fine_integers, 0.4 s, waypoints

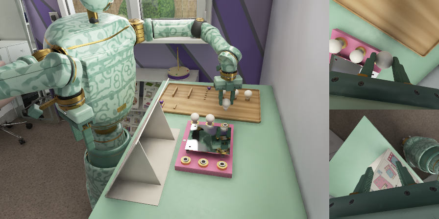R 395 -373 281, 0 0 -100, -99 17 0, 53. L 567 246 124, 0 -1 -100, 82 58 0, 38. Base. Camera 891 -659 700, -50 68 -54, 83 56 -7
39522,-37273,28138,-20207,24053,11,5318,56661,24552,12443,14377,27814,-157,3768,0,0,0

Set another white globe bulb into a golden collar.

39524,-37282,28128,-20203,24049,25,5318,59025,19269,10492,11197,29189,-254,2803,15,-12,-2
